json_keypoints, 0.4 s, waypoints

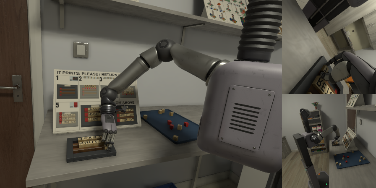R 444 -19 29, 9 15 -98, -80 60 2, 16, tips 12 21 104, 13 59 105, 6 38 52, -8 37 46. Base. Camera 74 439 379, 46 -86 -23, -86 -49 10
{"arm": {"points": [433.5, -37.3, 147.3, 458.2, -29.9, 28.7, 429.8, -8.6, 29.5], "thumb": [12.5, 20.6, 104.2], "index": [12.8, 59.3, 105.0], "middle": [5.7, 38.1, 52.4], "ring": [-8.4, 36.5, 46.3]}, "base": [0.0, 0.0, 0.000]}

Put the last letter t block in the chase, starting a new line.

{"arm": {"points": [434.1, -37.9, 152.8, 460.2, -31.5, 34.2, 428.8, -8.0, 35.1], "thumb": [12.3, 16.1, 104.2], "index": [12.9, 59.1, 105.1], "middle": [5.7, 38.2, 52.4], "ring": [-8.3, 36.1, 46.7]}}
